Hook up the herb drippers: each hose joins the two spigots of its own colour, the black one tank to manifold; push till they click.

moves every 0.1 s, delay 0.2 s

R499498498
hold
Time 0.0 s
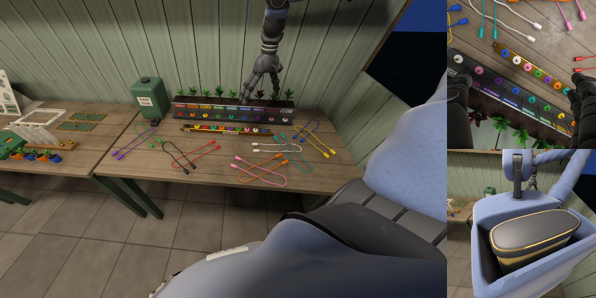C549 R543590411500600500409500459152t500408677i515590678m485590678e622468342

hold
R500499499
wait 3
R499498498
hold
Rt500501500i500499500m500499500
Rt500509500i500491500m500491500
Rt500512500i500488500m500488500
Rt500511500i500489500m500489500
Rt500509499i500490499m500490499
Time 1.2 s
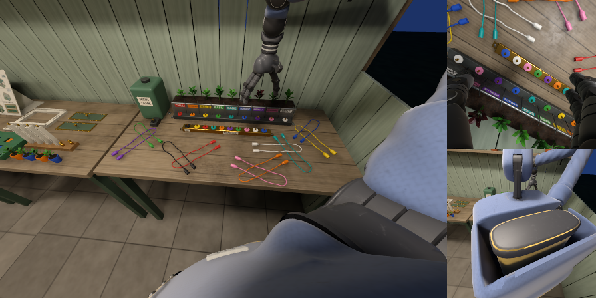C549 R543590411500600500409500459143t500416677i515582679m485582679e622468342

Rt500507499i500489499m500489499
Rt500506500i500489500m500489500
Rt500506500i500488500m500488500
Rt500507500i500488500m500488500
Rt500508500i500488500m500488500
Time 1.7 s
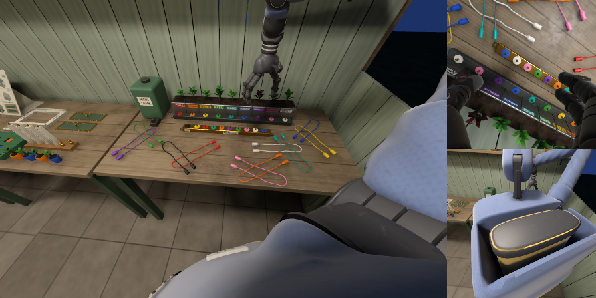C549 R543590411500600500409500459116t500428677i515566678m485566678e622468342

Rt500508500i500488500m500488500
Rt500509500i500488500m500488500
Rt500509500i500488500m500488500
Rt500509500i500488500m500488500
Rt500509500i500488500m500488500
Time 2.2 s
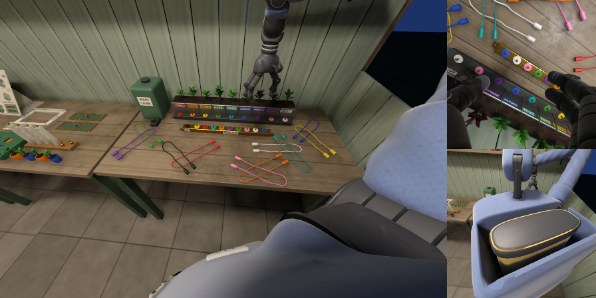C549 R543590411500600500409500459085t500440677i515547678m485547678e622468342

Rt500510500i500488500m500488500
Rt500511500i500488500m500488500
Rt500512500i500488500m500488500
Rt500512500i500490500m500490500
Rt500512500i500495500m500495500
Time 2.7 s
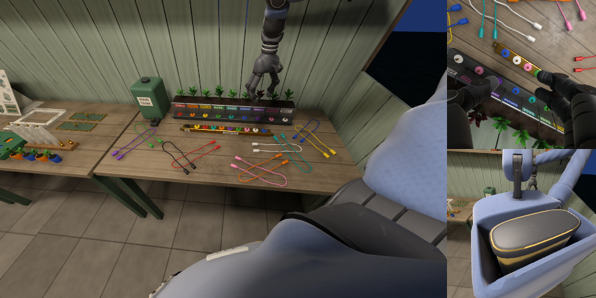C549 R543590411500600500409500459052t500455677i515530678m485530678e622468342

Rt500512500i500497500m500497500
Rt500512500i500498500m500498500
Rt500504499i500494499m500494499
Rt500515495i500486496m500486496
Rt500505499i500497499m500497499
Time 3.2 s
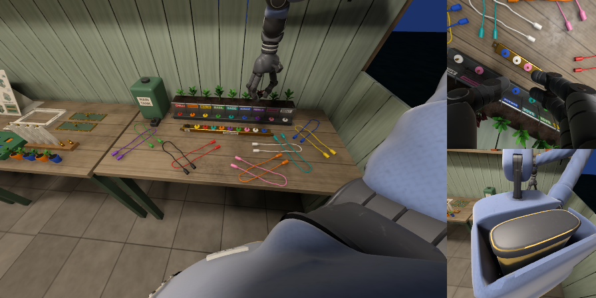C549 R543590411500600500409500459028t500472677i515523678m485523678e622468342

Rt500514496i500493497m500493497
Rt500496502i500508502m500508502
Rt500495502
hold
hold
